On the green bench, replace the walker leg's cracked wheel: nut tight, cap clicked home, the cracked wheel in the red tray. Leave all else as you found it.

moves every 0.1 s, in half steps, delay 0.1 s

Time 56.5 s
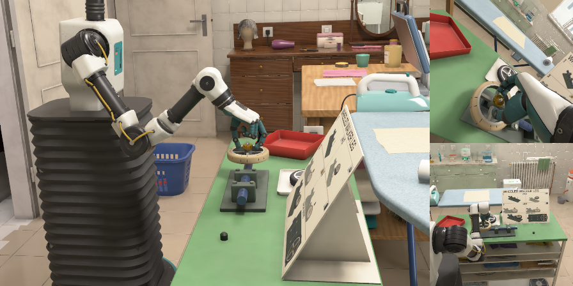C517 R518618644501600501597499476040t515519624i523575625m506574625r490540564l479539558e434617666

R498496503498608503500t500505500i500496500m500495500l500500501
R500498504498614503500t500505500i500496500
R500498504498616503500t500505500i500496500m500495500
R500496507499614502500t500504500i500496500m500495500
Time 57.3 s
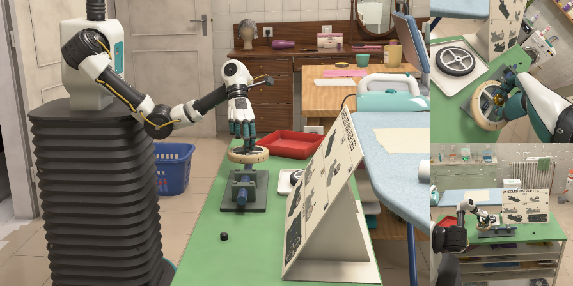C517 R518618644501600500520500402025t515527625i524567626m506567626r490540565l479539559e448611690

R497496501499392502500t501511497i499496499m500494498r500500499l500500499
R497496501500386500500t501517495i499493497m500492497r500500497l501500497
R499496502500390500500
R499496502500392500500t500516495i499492498m500492497r500500497l501500497
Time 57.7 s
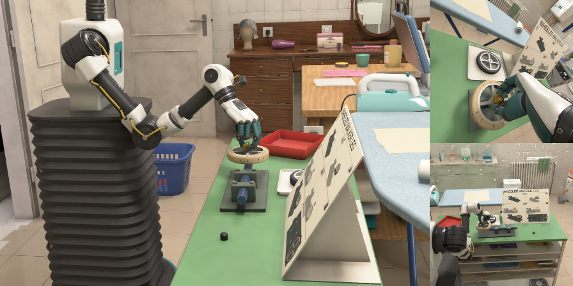C517 R518618644499600500585500447021t516529624i524566625m506565625r491540563l479539557e438617679

R501494503501398498500r500500497l500500498
R501494503501400498500l500500498
R501494503501398498500r500500497l500500498
R501494503502392501500
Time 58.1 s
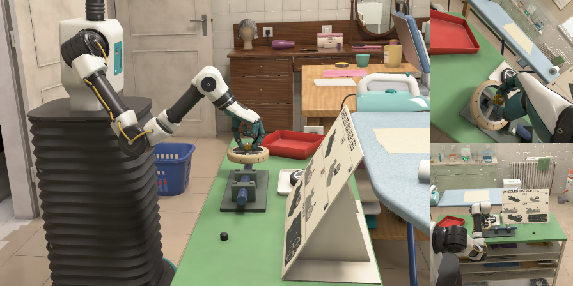C517 R518618644500600499598500519021t515529624i524565625m506565625r491540560l479539554e433615658

R501496503502390501500i499493498r499501497l500501498
R501494503503388499500
R501494503503402499500t500510498i500496499m500496499r500500499l500500499
R501494503503438499500t500502500i500499500m500499500r501499501l500499501
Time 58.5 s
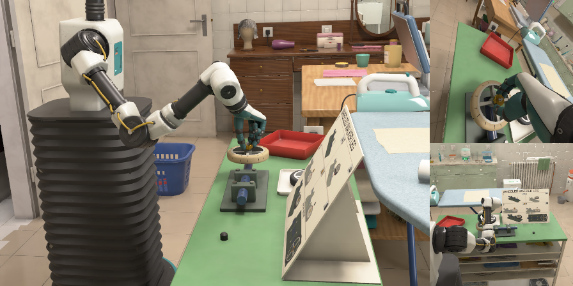C517 R518618643500600499556501583021t516528624i524565625m506564625r490540557l478540552e441603648

R498494503501474498500t500499500i500502500m500502500
R498494503500492500500t499497500i500504500m500504500r500500501
Rt499493499i500508500m500509500r500500502l501500501
Rt499493499m500508500l501499502
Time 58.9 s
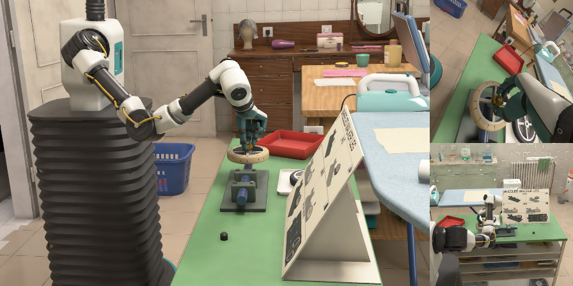C517 R519618644500600500545500589030t515524624i524570625m506569625r491540559l479539554e444601648

Rt500495500r499501504l501499503
Rt500498500r499501504l500500502
R497498501500518500500l500500502
R497500501500562500500t500501500r500500502l500500502
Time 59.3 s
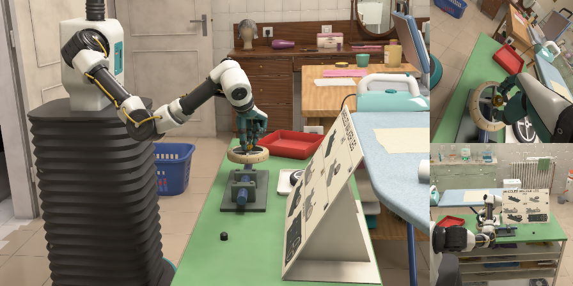C517 R519618644500600500549500587040t515519624i524574625m506574625r490540563l479539557e443602648

R496498502500600500500r500500502
R496496502498614499500r500500502l500500502
R498496503498614499500
R500496504500608500500
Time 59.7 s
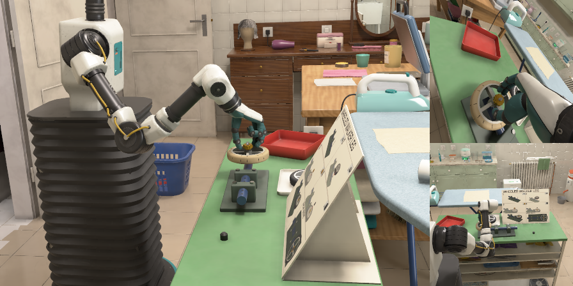C517 R518618643500600500596500527039t515520624i524574625m506574625r490540566l479538559e433614655

R500498504500604500500
R498498503498602499500
R498496503497602501500t500502500i500498500m500498500
R498496503499606502500t500504500i500495500m500496500
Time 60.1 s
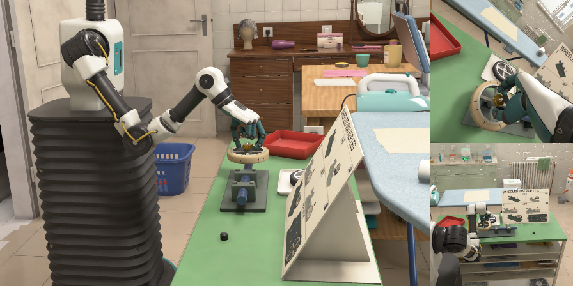C517 R518618644501600501588500452038t515520624i524573625m506574625r490540566l479538559e437618677

R499498506499610502500t500504500m500496500
R499498506498614503500t500504500i500495500m500496500
R501496505498614503500t500503500i500495500m500496500
R502494504499580502500t500503500i500495500m500496500
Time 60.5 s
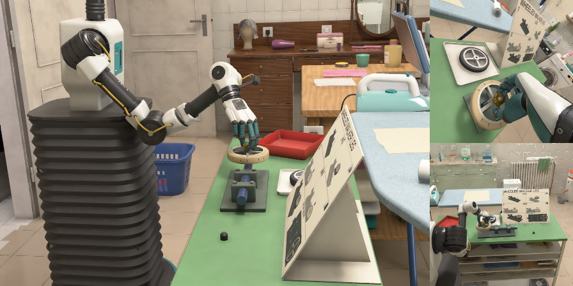C517 R518618644501600501524500403028t515525624i524567625m506569625r490540566l479538559e447611690

R500494504499526502500t500503500i500501500m500496500
R496496502499466502500t500504500m500501500
R496496502500418500500t500504500m500501500
R497496501500394500500t500501500i499498500m500499500
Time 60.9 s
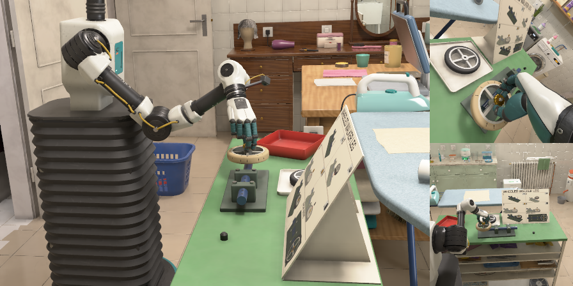C517 R518618644500600500539500408025t516528624i524568625m506568625r490540566l479538559e445613689

R497496501500388500500t500507498i499494499m500495499r500500499l500501499
R500496500498390499500t501513496i499491498m500492497r500500497l501500497
R500496500498394499500t501516495i499491498m500492497l501501497
R499494502501396498500t500517495i499491498r500500497
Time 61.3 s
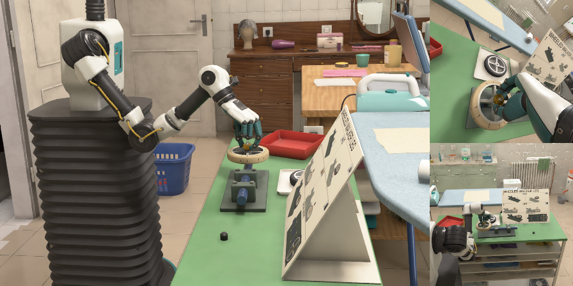C517 R518618644500600499593500463022t516529624i524566625m506565624r490540563l479539557e437618674

R501494503501398498500r500500497l501500498
R501494503500394500500l500500498
R501494503502392501500r500500497l500500498
R501496503503388499500
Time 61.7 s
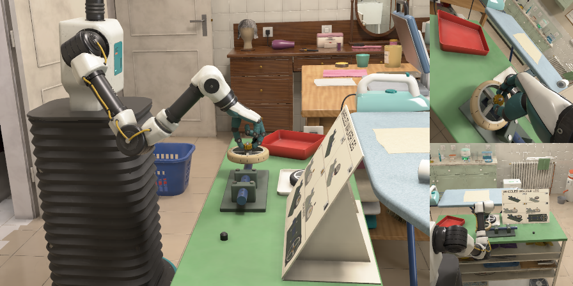C517 R518618644499600499592501538022t516529624i524566626m507565625r490540560l479539554e434612653

R501494503503386499500r500501497l500501498
R501494503503402499500t500510497i499495499m500496499r500500499l500500499
R501494503503440499500t500502500i500499500m500499500r500500501l500500501
R498494503501492498500t500498500i500502500m500502500
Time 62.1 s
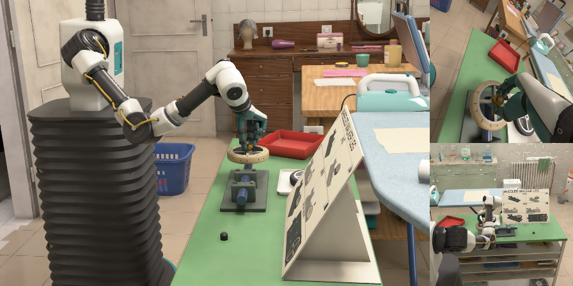C517 R519618643500600500548500588023t517528624i524566626m507565625r490540559l479540553e443602648

R498496503500554500500t499497500i500504500m500504500
R496498502500598500500t499494500i500508500m500509500r500500501l500500501
R496498502500614500500t499493500m500507501r500500502l501499502
R498496503500616500500t499495500r500499503l500499504
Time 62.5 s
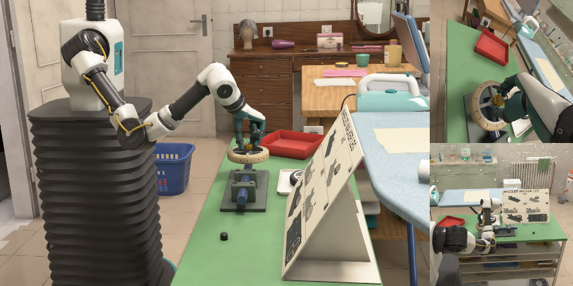C517 R518618643500600500588500547036t515521625i524573626m507573625r490540561l479539555e434611651

R500496504500610500500t500498500m500501500r500499503
R498498503500604500500l500500503
R498498503498602499500r500500502
R498496503497604501500t500503500i500496500m500498500r500501503
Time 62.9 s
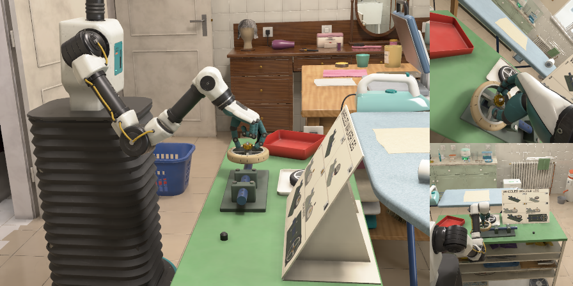C517 R518618644500600501598500479040t515519624i524574626m507574625r490539564l478539559e434617665

R498496503499606502500t500506500i500494500m500495500
R498496503499612502500i500493500
R500498504498618503500t500505500i500493500m500495500
R501496505498616503500t500504500i500493500m500495500
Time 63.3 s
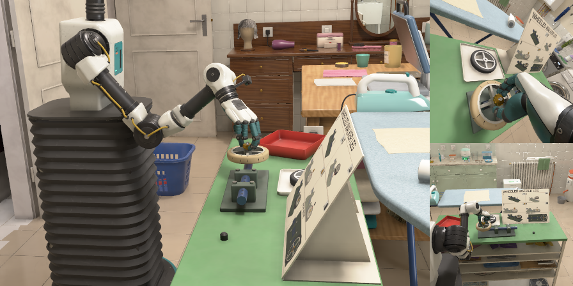C517 R518618644501600501543501410028t515525624i524567626m507569625r491540566l479539559e444614688

R500496504497578501500t500504500i500499499m500495500
R498494503497524501500t500505500m499500500
R496496502499466502500t500501499i499496499m500499499
R496496502502420501500t500507498i499492499m500496498r500500499l500500499
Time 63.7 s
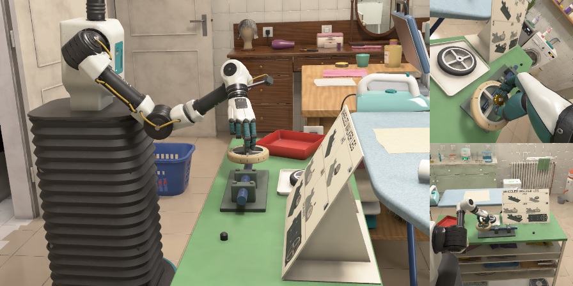C517 R518618644500600500521500402024t516528625i524566625m506567626r491540566l479539559e448611690

R497496501500394500500t500513496i499489498m500492497r500500497l501500497
R497496501498386499500t501517495i498488497m500491497
R499496502498390499500r500500497l501501497
R499496502500394500500r499500497l501501497
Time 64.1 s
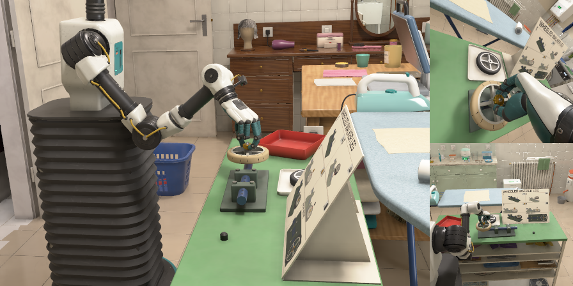C517 R518618644500600500579500438021t516529624i524564626m506565625r491540564l479539557e440616684

R499496502500398500500
R499494502500396500500m499494498r500500497l500500498
R499494502500394500500
R499496502503390499500t500517495r500501497l500500498
